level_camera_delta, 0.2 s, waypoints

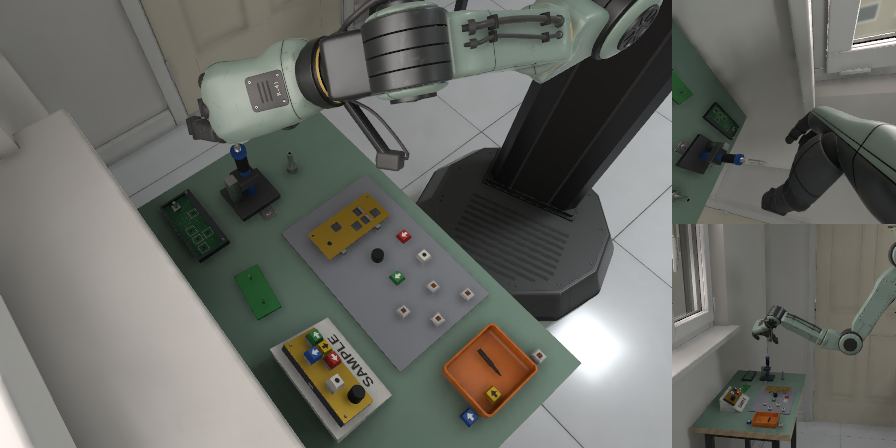R -125 461 410, -31 71 64, -92 -7 -38, 60, tips 19 4 149, 19 113 150, 8 52 89, -13 49 80. Camera 1492, -1 88 48, 100 2 0

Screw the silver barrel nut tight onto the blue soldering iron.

R513511564459496480467t500522500i500475500m500500499r500500499
